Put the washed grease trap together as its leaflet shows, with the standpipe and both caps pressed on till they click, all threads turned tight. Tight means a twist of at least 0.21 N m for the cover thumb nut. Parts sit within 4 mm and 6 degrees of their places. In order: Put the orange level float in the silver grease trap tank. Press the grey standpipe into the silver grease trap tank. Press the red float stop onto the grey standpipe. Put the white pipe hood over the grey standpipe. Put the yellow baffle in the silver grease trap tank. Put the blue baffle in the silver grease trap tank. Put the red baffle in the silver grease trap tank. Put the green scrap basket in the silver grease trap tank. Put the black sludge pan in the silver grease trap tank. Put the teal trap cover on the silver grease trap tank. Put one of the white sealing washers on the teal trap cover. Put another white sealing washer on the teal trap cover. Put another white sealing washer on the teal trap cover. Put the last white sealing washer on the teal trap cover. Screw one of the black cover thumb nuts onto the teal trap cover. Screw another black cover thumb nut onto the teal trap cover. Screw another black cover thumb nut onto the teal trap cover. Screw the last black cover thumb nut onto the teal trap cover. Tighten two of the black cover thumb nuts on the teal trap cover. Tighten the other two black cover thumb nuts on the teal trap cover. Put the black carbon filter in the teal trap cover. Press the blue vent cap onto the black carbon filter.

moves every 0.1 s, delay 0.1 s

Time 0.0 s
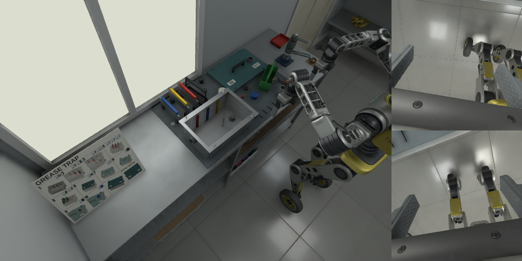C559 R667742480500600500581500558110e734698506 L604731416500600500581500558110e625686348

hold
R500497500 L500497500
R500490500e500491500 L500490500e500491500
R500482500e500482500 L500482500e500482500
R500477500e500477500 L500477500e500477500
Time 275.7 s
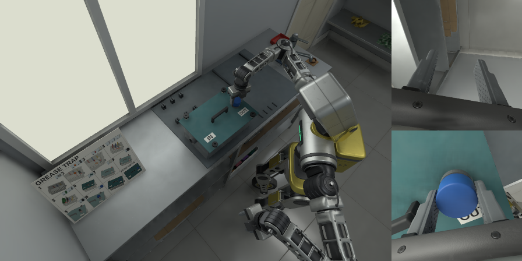C559 R555759448500600500589500545048e610706494 L548742289474595516539526411049e617713239

R500510500
R500512500
R500515500
R500516501
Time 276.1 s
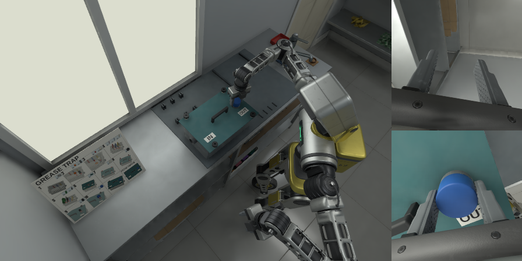C559 R555760448499600500589500545048e610706494 L548742289474595516539526412049e617713239

hold
hold
hold
R500506500
R500500500
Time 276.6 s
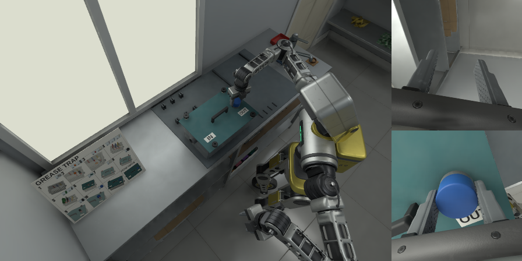C559 R555760448499600500589500545048e610707494 L548743289474595516539526412049e617713239

R500498500
hold
hold
hold
R500498500500500499514
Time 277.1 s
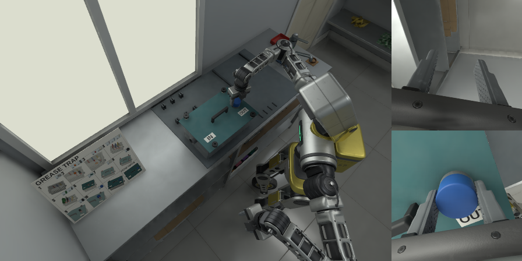C559 R555760448500600500589500545048e611707494 L548742289474595516539526411049e616713239

hold
hold
hold
R501497500
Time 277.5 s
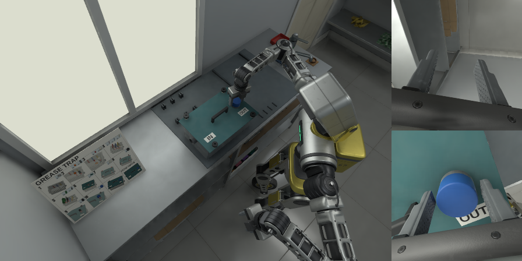C559 R555759448500600500589500545062e610707494 L548742289474595516539526411049e616713239

R502479496e500490500
R505460489500499500500
R513457473500495500500
R521466456500492500500
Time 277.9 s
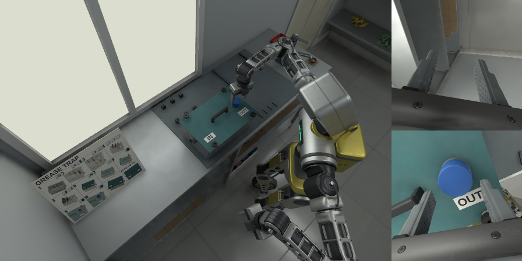C559 R557748444500600500589500546062e610703493 L548742290474595516539526411049e617713239

R527481446500491500500
R529493443500491500500e469484482
R528500445499491499500e466484477
R525502449499492499500
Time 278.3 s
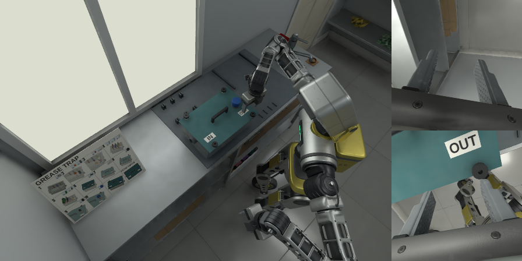C559 R568741421500600501582500558062e599696488 L548743289474595516539526411049e617713239

R522502455499493500500
R519502462499494500500
R512501477499496500500
hold
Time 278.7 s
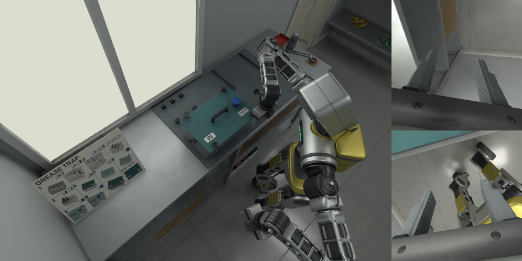C559 R577742404500600500576500565062e585690476 L548742289474595516539526411049e617713239

hold
R500501500
hold
hold
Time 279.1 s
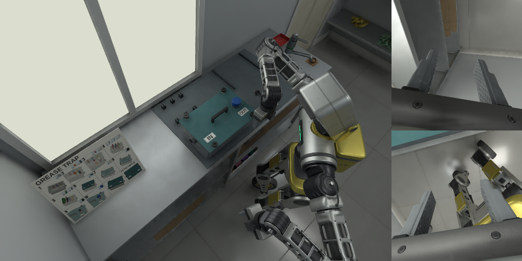C559 R578742403500600500575500566062e584690475 L548742290474595516539526411049e617713239

hold
hold
hold
hold
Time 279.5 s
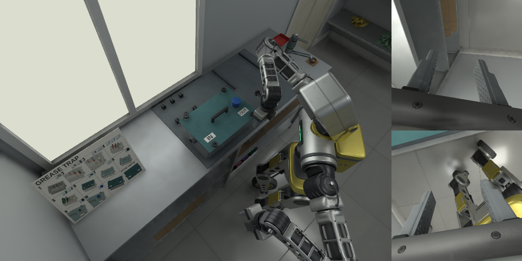C559 R578742403500600500575500566062e584690475 L548742289474595516539526411049e617713239

hold
hold
hold
hold
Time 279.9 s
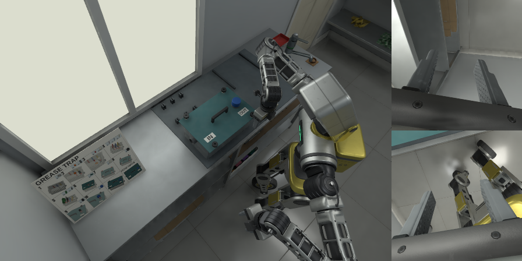C559 R578742403500600500575500566062e584690475 L548742289474595516539526411049e617713239

done
